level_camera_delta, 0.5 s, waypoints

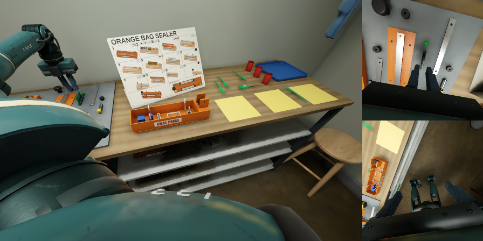R 270 48 198, 0 100 0, 82 0 -57, 110. L -492 342 540, -1 100 0, 97 1 24, 17. Base. Head 34 46. Camera 432, 0 72 70, 100 0 0

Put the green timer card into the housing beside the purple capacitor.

R500500500 L501541500500498500500 B500500500
